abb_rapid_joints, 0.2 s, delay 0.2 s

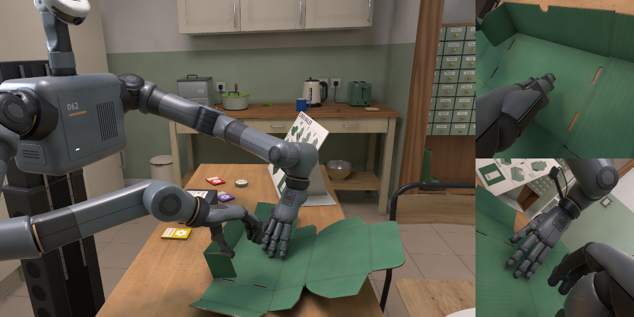R joints 22 49 -38 115 43 -39 -1, 582 -88 101, 34 17 -93, 56 76 34, 45, tips 16 16 124, 26 78 125, 6 78 125, -15 78 121. L joints 64 25 -57 53 80 -82 -79, 657 121 34, 18 35 -92, 37 84 39, 28, tips 58 -103 74, 33 -143 96, 6 -153 101, -22 -141 101. Torso joints 654. Base. Camera 829 -734 522, -34 89 -30, 94 35 -3
T_ROB_R: MoveAbsJ [21.8,48.7,-38.5,115.4,43.5,-39.2,-1.0], vmax, fine, tool0;
T_ROB_R: g_MoveTo 45.0;
T_ROB_R: Set_thumb [16.4,16.1,123.9];
T_ROB_R: Set_index [26.3,77.7,124.5];
T_ROB_R: Set_middle [5.6,77.5,124.6];
T_ROB_R: Set_ring [-15.3,77.6,121.4];
T_ROB_L: MoveAbsJ [64.5,24.8,-57.5,53.3,80.0,-81.6,-79.3], vmax, fine, tool0;
T_ROB_L: g_MoveTo 28.3;
T_ROB_L: Set_thumb [57.6,-103.2,73.8];
T_ROB_L: Set_index [33.3,-142.9,96.1];
T_ROB_L: Set_middle [5.6,-152.9,101.3];
T_ROB_L: Set_ring [-21.5,-141.1,101.1];
Set_torso [653.7];
Set_base [0.0,0.0,0.0];

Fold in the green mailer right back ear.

T_ROB_R: MoveAbsJ [35.7,54.4,-43.8,95.4,91.4,-28.2,-52.8], vmax, fine, tool0;
T_ROB_R: g_MoveTo 44.8;
T_ROB_R: Set_thumb [16.5,16.1,123.9];
T_ROB_R: Set_index [26.4,77.5,124.5];
T_ROB_R: Set_middle [5.6,77.8,124.6];
T_ROB_R: Set_ring [-15.6,77.4,121.4];
T_ROB_L: MoveAbsJ [65.0,22.9,-60.4,50.8,76.9,-80.8,-77.7], vmax, fine, tool0;
T_ROB_L: g_MoveTo 13.7;
T_ROB_L: Set_thumb [58.5,-102.6,74.3];
T_ROB_L: Set_index [33.2,-142.8,96.3];
T_ROB_L: Set_middle [5.6,-133.2,118.7];
T_ROB_L: Set_ring [-21.5,-144.3,96.9];
Set_torso [652.8];
